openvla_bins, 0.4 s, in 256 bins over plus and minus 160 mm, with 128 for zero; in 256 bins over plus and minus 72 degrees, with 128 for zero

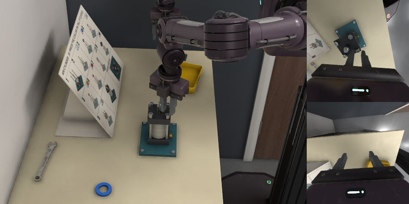R 44 -260 1922, -2 76 65, 100 4 -2, 69. L 45 21 1488, -2 76 65, 84 36 -40, 21. Base. Camera 1995, 2 -76 -65

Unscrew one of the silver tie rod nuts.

128 128 128 128 128 128 161 128 135 134 128 128 128 33 128 128 128
